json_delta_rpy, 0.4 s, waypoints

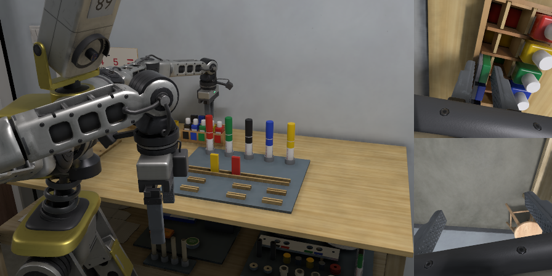R 301 -364 1127, 0 0 -100, 0 100 0, 110. L 316 721 907, 0 2 -100, -32 -95 -2, 24. Base. Camera 423 -987 1524, -7 92 -38, 100 6 -4

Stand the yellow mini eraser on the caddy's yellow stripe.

{"right": {"position": {"x": -0.1, "y": -0.2, "z": -0.1}}, "left": {"position": {"x": 2.1, "y": -20.5, "z": 63.3}, "rotation": {"roll": -0.5, "pitch": 0.0, "yaw": 0.3}, "grip": 0.26}, "base": {"forward": -0.2, "left": 0.0, "turn_left": 0.0}}
